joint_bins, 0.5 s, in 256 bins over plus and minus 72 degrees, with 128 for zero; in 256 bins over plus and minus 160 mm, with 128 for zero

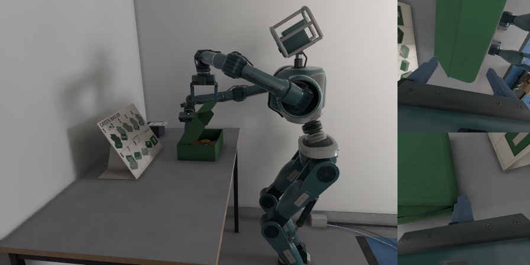R joints 71 25 -69 45 110 -74 -77, 626 -129 71, 4 67 -74, 100 -5 2, 0. L joints 120 18 -102 81 117 -93 -32, 479 57 300, 2 0 -100, -100 4 -2, 104. Torso joints 359. Base. Camera 232 1535 600, 18 -94 -30, -98 -17 -5

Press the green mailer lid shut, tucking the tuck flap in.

128 128 128 128 128 128 128 8 123 94 131 97 131 126 132 242 128 128 128 128
